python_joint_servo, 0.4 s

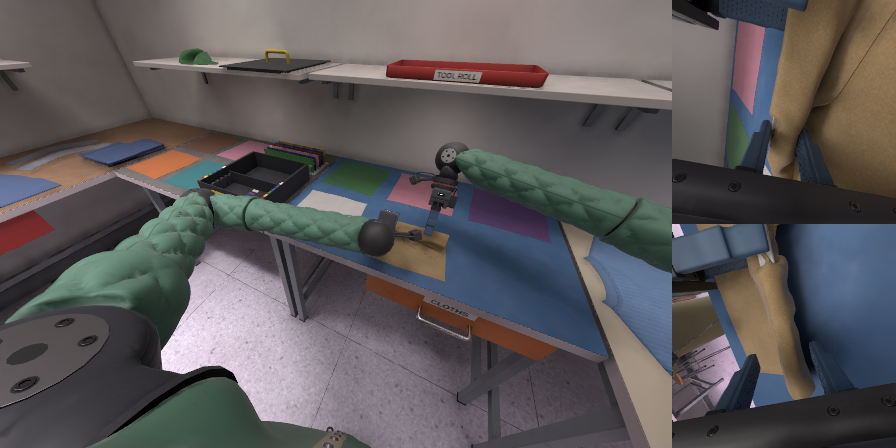R joints 83 28 -85 94 112 -102 -18, 703 -14 815, -50 2 -87, 86 -4 -50, 58. L joints 66 45 -83 133 10 -87 -7, 697 96 796, 86 -4 -50, -50 2 -86, 29. Torso joints 499. Base. Camera 140 36 1266, 69 31 -66, 41 -91 0
right.servo_j([1.447, 0.484, -1.486, 1.646, 1.951, -1.780, -0.309])
right.gripper.move(0.058)
left.servo_j([1.145, 0.788, -1.451, 2.328, 0.180, -1.511, -0.114])
left.gripper.move(0.029)
torso.move(0.499)
base.move(0.000, 0.000, 0.000)

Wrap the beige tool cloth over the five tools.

left.servo_j([1.145, 0.788, -1.451, 2.328, 0.179, -1.510, -0.113])
left.gripper.move(0.025)
